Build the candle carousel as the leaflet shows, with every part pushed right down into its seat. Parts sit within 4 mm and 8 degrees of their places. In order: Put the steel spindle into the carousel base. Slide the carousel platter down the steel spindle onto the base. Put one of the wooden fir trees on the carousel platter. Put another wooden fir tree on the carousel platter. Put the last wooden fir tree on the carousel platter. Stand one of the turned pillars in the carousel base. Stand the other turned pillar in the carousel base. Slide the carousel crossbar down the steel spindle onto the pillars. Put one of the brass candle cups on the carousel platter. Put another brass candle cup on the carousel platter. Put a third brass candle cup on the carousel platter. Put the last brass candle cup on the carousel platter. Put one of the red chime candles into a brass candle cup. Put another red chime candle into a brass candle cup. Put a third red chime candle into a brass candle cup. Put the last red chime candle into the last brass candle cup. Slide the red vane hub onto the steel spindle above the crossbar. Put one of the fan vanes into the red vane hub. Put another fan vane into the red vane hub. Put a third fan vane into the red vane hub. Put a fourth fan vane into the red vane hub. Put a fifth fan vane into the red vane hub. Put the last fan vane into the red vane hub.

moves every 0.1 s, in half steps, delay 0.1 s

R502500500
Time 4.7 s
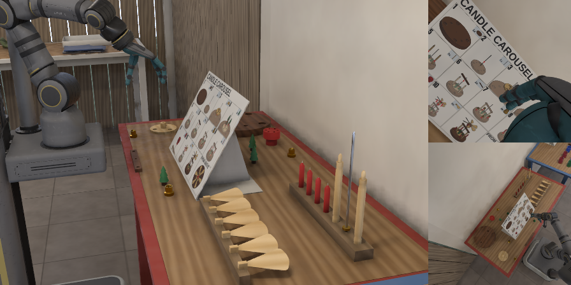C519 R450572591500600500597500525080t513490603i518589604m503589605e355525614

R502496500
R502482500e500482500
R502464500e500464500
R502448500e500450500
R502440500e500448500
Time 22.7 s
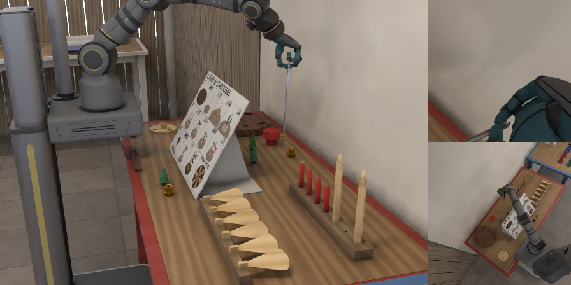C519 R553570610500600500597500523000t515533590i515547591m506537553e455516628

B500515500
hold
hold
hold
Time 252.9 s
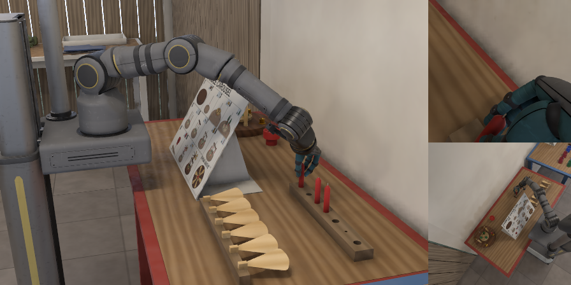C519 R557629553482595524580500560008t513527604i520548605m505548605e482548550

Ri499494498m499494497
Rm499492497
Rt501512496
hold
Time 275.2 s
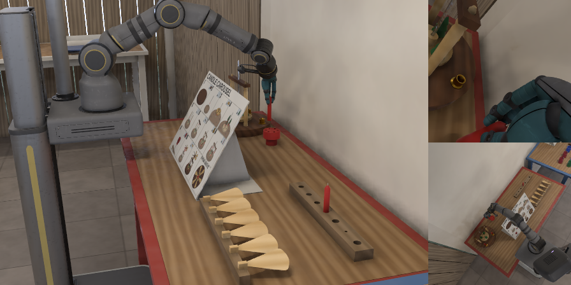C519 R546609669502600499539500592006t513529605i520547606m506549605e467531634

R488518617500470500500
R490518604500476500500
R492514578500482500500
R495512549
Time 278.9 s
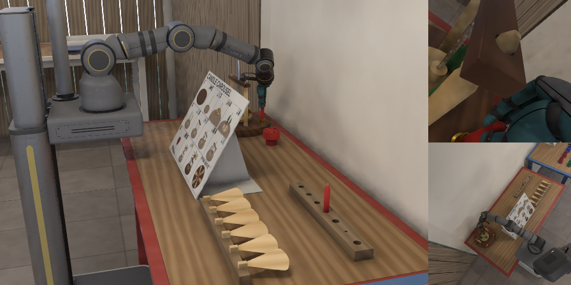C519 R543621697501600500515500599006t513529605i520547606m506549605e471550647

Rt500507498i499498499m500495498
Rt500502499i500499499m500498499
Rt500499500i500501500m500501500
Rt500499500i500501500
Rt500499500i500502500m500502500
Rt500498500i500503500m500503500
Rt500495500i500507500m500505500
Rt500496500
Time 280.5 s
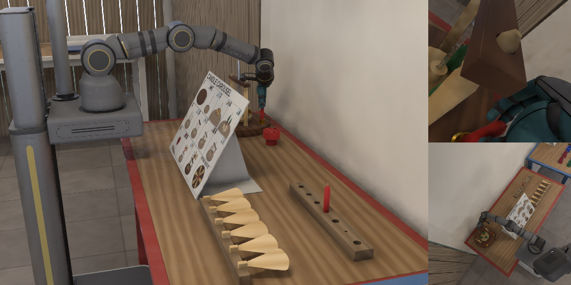C519 R543621697501600500515500599018t513524605i520555605m506555605e471550647

R500456498
R499446496500502500500
R499444492500504500500
R498452484500508498500
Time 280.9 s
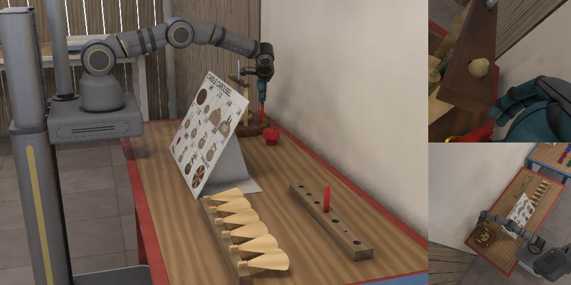C519 R543613697501600500516500599026t513520605i520559605m506559605e470544646

R495452466499516496500
R491448451499524494500
R490448441497530492500
R490454441497530492500
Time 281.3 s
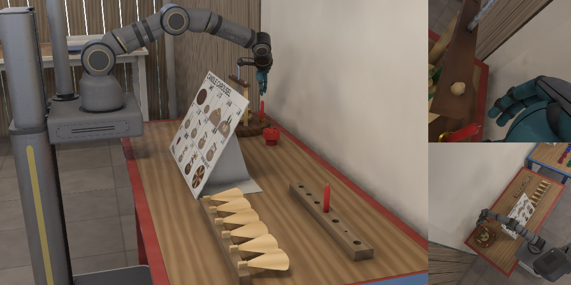C519 R542604690504600499526500596026t513520605i520559605m506559605e465530643

R492466455497524494500
R494478471497516496500
R498488486498508498500
R499494494
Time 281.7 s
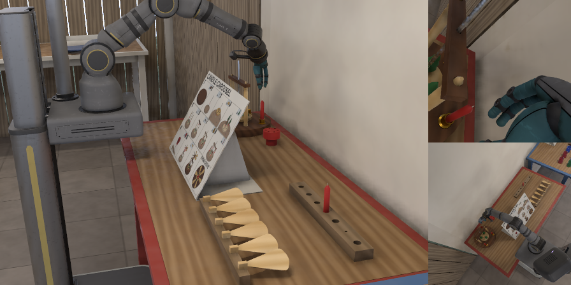C519 R541598683508600497540500592026t513520605i520559605m506559605e460522640

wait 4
R500500500
hold
R500500500
R500500500
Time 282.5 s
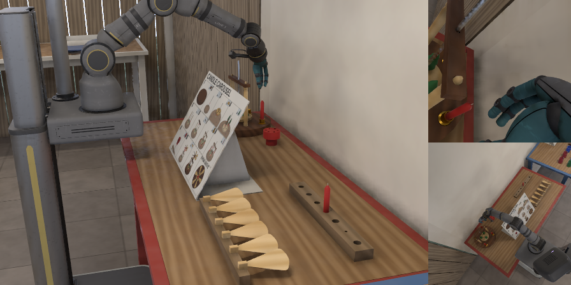C519 R541598683508600496540500591026t513520605i520559605m506559605e460522640

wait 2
B500498500
B500493500
B500484500
B500475500
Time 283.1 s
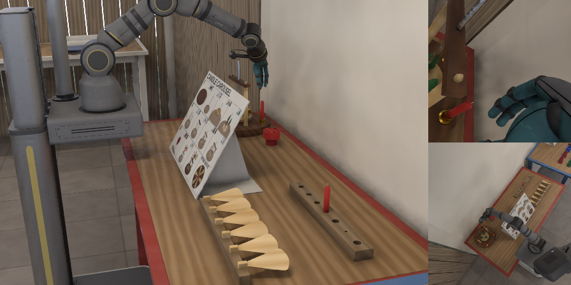C519 R542598680508600496540501592026t513520605i520559605m506559605e460522638

B499467500
B499460500
B499452500
B499446500
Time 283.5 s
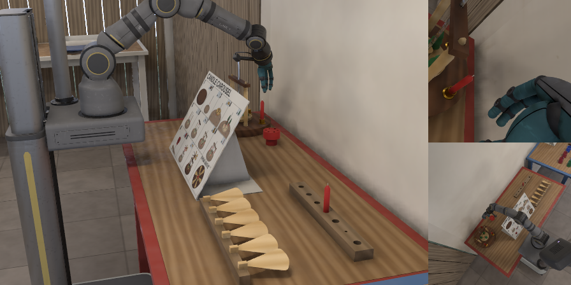C519 R545598664508600496540500591026t513520605i520559605m506559605e464522622

B499440499
B499435499
B499431500
B499429500
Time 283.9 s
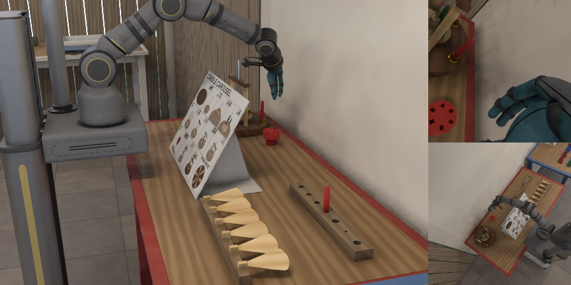C519 R551598638508600496540500591026t513520605i520559605m506559605e470522596

B499428500
B499427500
B499427500
B499428500
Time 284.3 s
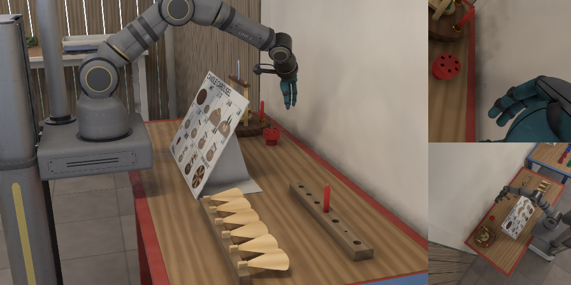C519 R558598608508600496540500591026t513520605i520559605m506559605e477522566

B499431499
B499434499
B499439500
B499445500
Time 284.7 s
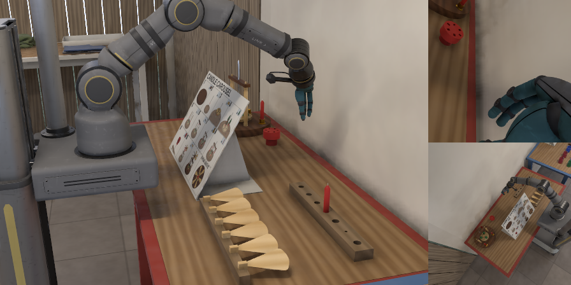C519 R565598580508600496541500591026t513520605i520559605m506559605e483522539

B500451500
B500457500
B500465500
B499474500
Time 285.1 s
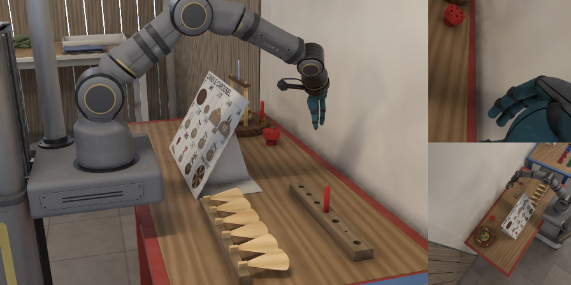C519 R569598562508600496541500591026t513520605i520559605m506559605e487522521

B499482500
B500490500
hold
hold
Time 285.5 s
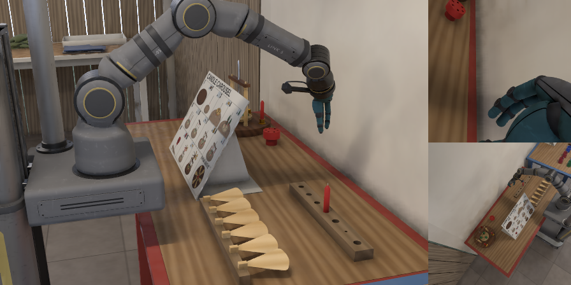C519 R570598557508600496541500591026t513520605i520559605m506559605e488522516

hold
hold
hold
R499498492500504500500
R496498482500510498500
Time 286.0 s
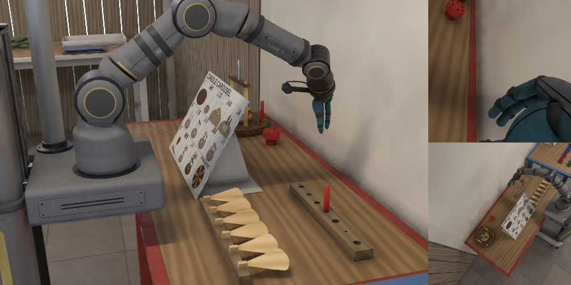C519 R570598558508600496541500591026t513520605i520559605m506559605e488521516

R493496463497518494500
R491494447495526493500
R489496435495534493500
R486498431495538493500
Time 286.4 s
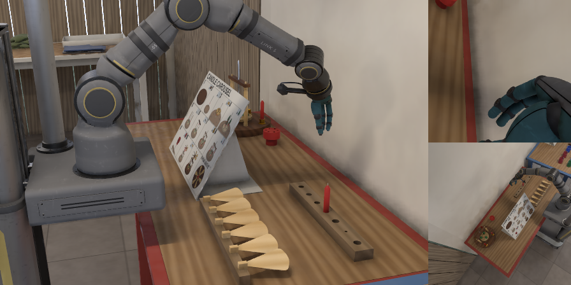C519 R568598549511599493554500584026t513520605i520559605m506559605e483516514

R486502429493540491500
R488506429491540491500
R488514429491538493500
R488520429491538493500
